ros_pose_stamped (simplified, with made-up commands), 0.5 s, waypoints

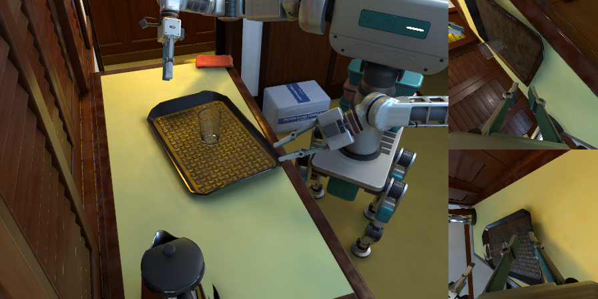R 521 -632 125, 60 29 -74, -43 -66 -61, 27. L 689 -135 122, 38 -76 -52, 45 65 -62, 27. Camera 1461 105 834, -65 -36 -67, -48 88 0
right_pose: {position: {x: 0.5205, y: -0.6323, z: 0.1255}, orientation: {x: -0.876, y: 0.322, z: -0.248, w: 0.259}}
right_gripper: {position: 0.0272}
left_pose: {position: {x: 0.6889, y: -0.1348, z: 0.1220}, orientation: {x: 0.128, y: 0.863, z: -0.400, w: 0.281}}
left_gripper: {position: 0.0267}

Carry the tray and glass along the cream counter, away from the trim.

finished: true
